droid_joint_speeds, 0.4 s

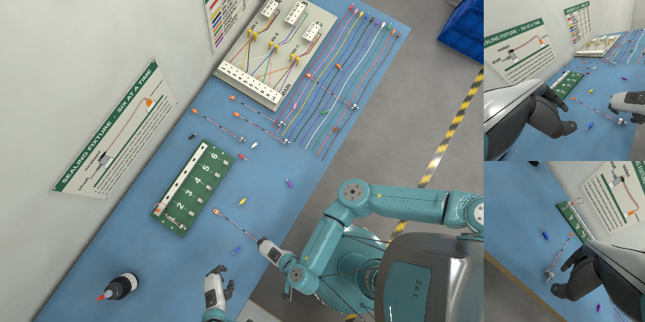R joints 57 7 -75 83 13 -102 84, 502 -54 45, -7 -17 -98, 93 -38 0, 18, tips 15 24 124, 15 70 125, 7 43 74. L joints 75 6 -35 42 70 -78 -23, 623 50 201, -26 -23 -94, -66 75 0, 14, tips 15 -27 124, 15 -67 126, 6 -43 74. Torso joints 330. Base. Camera 612 -110 1139, 4 -20 -98, -98 -21 0

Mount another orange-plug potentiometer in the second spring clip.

[0.00, -0.01, -0.01, -0.01, 0.00, -0.01, 0.00, 0.82, 0.000, 0.000, 0.000, 0.000, 0.000, 0.000, 0.000, 0.000, 0.000, 0.01, -0.01, 0.00, -0.03, 0.00, -0.01, -0.02, 0.86, 0.000, 0.000, 0.000, 0.000, 0.000, 0.000, 0.000, 0.000, 0.000, 0.000, 0.000, 0.000, 0.000]
